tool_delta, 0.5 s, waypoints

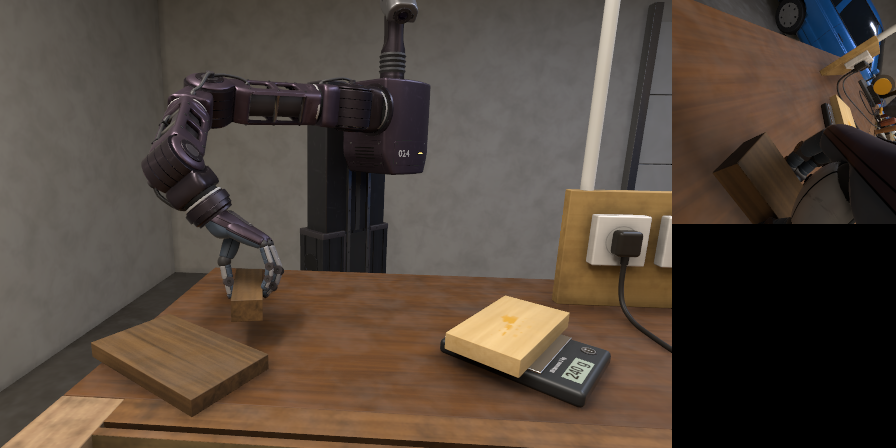R -120 210 557, 4 98 -19, 97 1 26, 34, tips 11 13 104, 17 60 105, 4 59 106, -11 58 102, -23 57 92. Camera 271, 0 20 98, 100 -2 0

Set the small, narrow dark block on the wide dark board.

R455445510510500542485t503545480i499475491m500485495r501493498l501497500
